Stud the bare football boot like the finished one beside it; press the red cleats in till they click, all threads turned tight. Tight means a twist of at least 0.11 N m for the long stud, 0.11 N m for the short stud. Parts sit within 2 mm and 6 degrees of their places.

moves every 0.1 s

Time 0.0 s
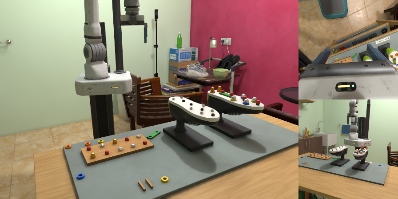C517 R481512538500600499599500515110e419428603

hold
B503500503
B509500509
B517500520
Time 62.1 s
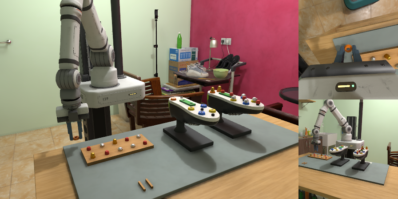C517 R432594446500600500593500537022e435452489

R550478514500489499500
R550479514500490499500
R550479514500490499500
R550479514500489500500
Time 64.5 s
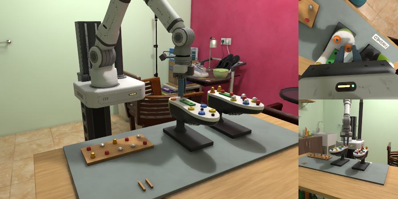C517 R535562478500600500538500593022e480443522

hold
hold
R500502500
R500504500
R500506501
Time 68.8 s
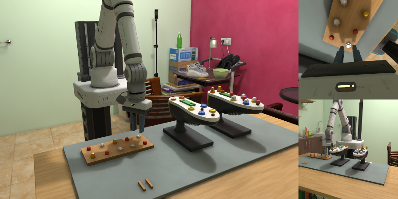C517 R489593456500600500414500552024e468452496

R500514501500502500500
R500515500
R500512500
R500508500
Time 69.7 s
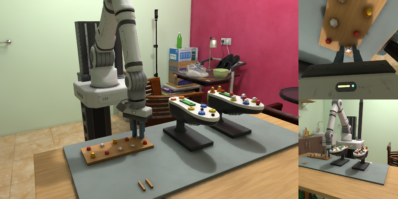C517 R489600456500600500415500553024e471457492

hold
hold
hold
hold
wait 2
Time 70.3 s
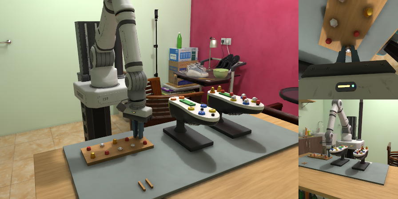C517 R489600456500600500415500553014e471457492

R500493500
R500485500
R502475500
R505466499
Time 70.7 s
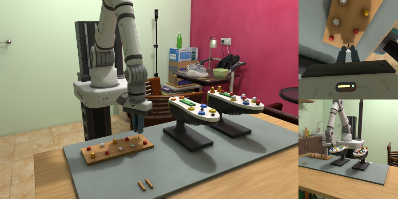C517 R490592456500600500415500553014e469453496

R512462497500496500500
R520462495500492500500
R528467492500488500500
R534472489500485500500
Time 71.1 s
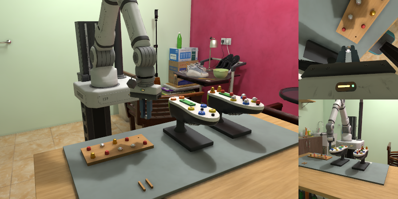C517 R500576454500600500409500541014e468446505

R537476488500484500500
R539478488501484500500
R539479488501483500500
R539480488500483499500
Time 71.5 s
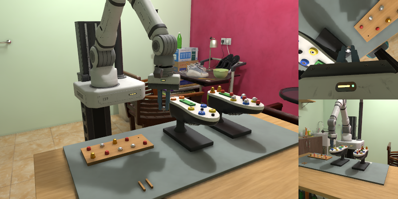C517 R517567449499600500401499516014e474448506

R539480489500484499500
R539481488500484499500
R538484488500484499500
R535489490500484500500
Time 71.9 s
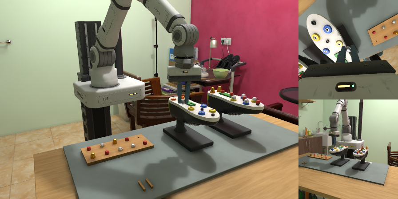C517 R534559444500600501400500492014e480452505

R524498493499488500500
R513505496499492499500
R505505498500496499500
R501503499
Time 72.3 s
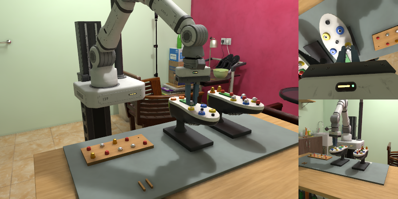C517 R539560443500600500402500482014e485456503

hold
hold
hold
hold
R500502500
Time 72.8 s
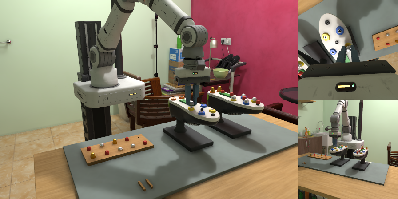C517 R539561443500600500402500482014e485456503

R500504501
R500505501
R500505500
R500504500
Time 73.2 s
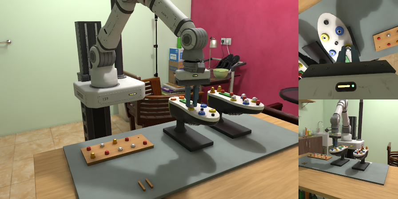C517 R539563443500600500402500482014e485457503

R500503500500503500500
R500503500500523500500
R500503500500544501500
R500503500500554501500
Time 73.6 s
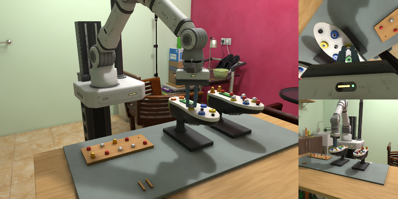C517 R539563443500600500403500525014e485457503

R500503500500556501500
R501502500500556501500
R501502500500556501500
R501502499500556501500
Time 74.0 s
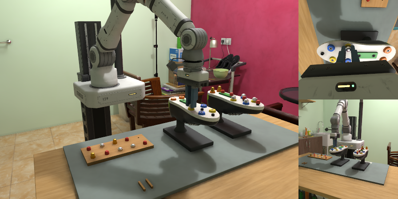C517 R539563443500600500453500588014e485457503

R501502499500556500500
R501502499500556500500
R501502499500556501500
R501502499500556501500
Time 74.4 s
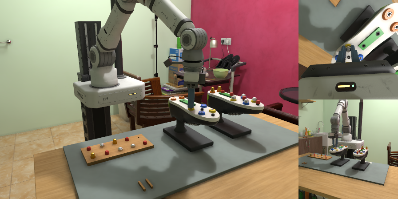C517 R539563443500600500534500594014e485457503

R501502498500556500500
R501502498500556500500
R501502498500556501500
R501502498500556501500
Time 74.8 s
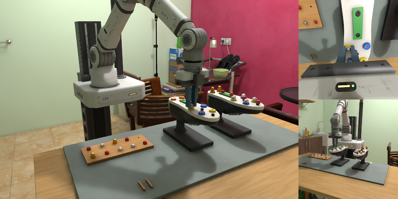C517 R539563444500600501592500539014e485457503

R501502498499556501500
R500502498499556501500
R500502498499556501500
R500502498500556501500
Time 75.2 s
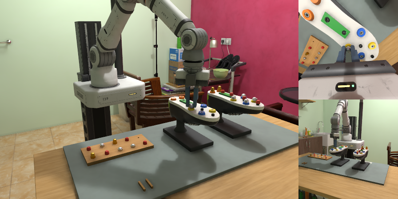C517 R539563444500600500591500458014e486457503

R500502498500556501500
R500502498499556501500
R499502498499556501500
R499502498500556501500
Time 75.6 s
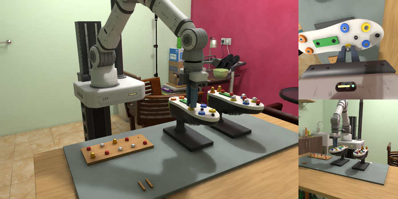C517 R539563443500600500530500405014e486457503

R499502498500556501500
R499502498500556501500
R499502499500554501500
R499501499500540501500
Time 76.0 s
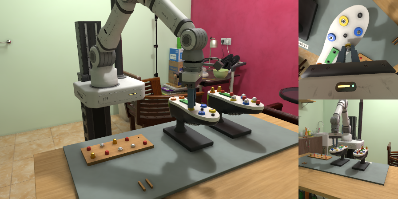C517 R539563443501600500453501412014e485457502

R499501500500524501500
R499501500500511501500
hold
hold
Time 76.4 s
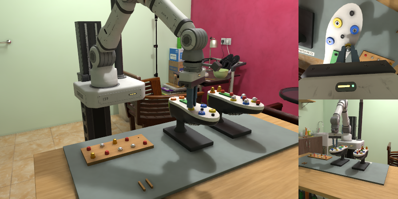C517 R539563443500600500441500419014e485457503

R499501500500500501510
R499501500500500500508
hold
hold
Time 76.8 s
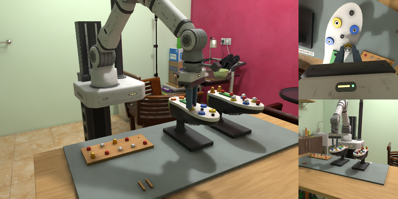C517 R539563443501600500441500419022e485457503

R500499500500497501500
R500499500500478500500
R500500500500458499500
R500500500500449499500
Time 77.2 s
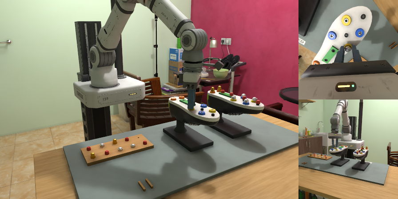C517 R539563443500600500479500402022e485457502

R500499501500447500500
R500500501500446500500
R500500500500446499500
R500500500500447499500
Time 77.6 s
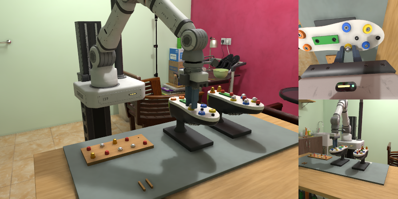C517 R539563443500600500556500417022e486457503

R499499500500447499500
R500499500500446500500
R500500500500446500500
R500501500500447499500
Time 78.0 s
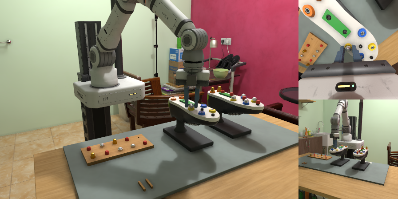C517 R539563443500600500599500483022e486457503

R500500500500447499500
R500499500500446500500
R500499500500446500500
R500500500500447499500
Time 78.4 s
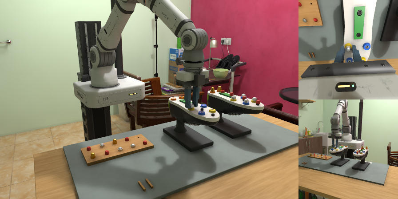C517 R539563443500600500580500560022e486457503

R499500500500447499500
R499500501500447500500
R500500501500446500500
R500500500500446499500
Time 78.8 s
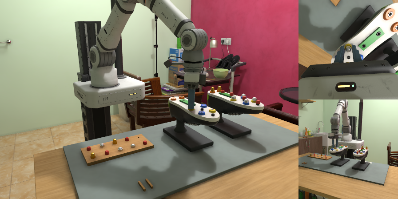C517 R539563443500600500512500599022e485457503

R500500500500447499500
R500499500500447500500
R500499500500446500500
R500500500500446499500
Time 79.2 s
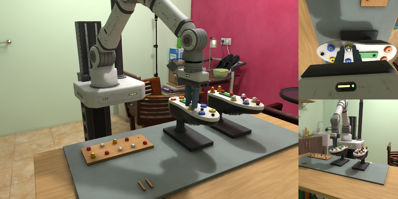C517 R539563443500600500437500578022e486457503

R500500500500447499500
R500500500500447499500
R500500500500450499500
R499500500500469500500
